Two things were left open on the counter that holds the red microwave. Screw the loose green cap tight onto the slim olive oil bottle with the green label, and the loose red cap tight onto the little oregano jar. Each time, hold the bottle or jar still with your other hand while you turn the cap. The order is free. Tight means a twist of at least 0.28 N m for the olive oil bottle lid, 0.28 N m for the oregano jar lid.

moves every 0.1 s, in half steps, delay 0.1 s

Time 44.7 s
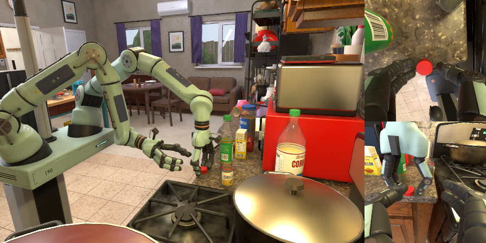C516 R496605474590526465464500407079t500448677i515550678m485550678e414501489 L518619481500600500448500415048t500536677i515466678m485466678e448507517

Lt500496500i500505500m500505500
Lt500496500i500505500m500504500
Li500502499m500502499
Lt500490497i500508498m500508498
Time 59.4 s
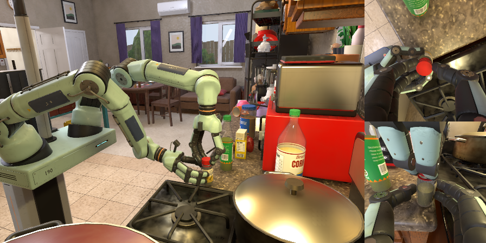C516 R518613460590526465464500407037t500470676i515530678m485531677e427520448 L520597459500600500571500429026t500525676i515476677m485476677e444519502

L497506499500582500500
L497506499500590500500
L498506501500594500500
L498506501500594500500
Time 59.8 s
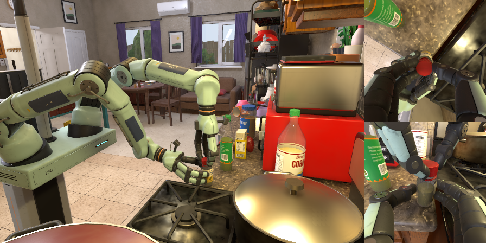C516 R518613460590526465464500407037t500470676i515530678m485531677e427520448 L520597458500600501522501403026t500525676i515476677m485476677e445519504

L497506499499594503500
L497506499499594503500
L498506501498594501500
L496506502498594501500
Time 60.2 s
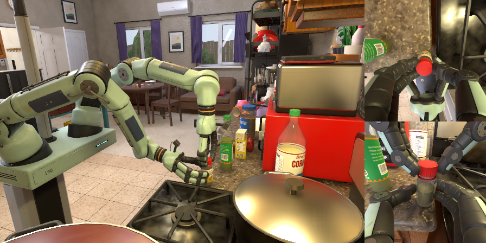C516 R518613460590526465464500407037t500470676i515530678m485531677e427520448 L520598459500600501455501410026t500525676i515476677m485476677e446518506

L496506502499594503500
L498506501499594503500
L496506502499592503500
L496506502501592502500
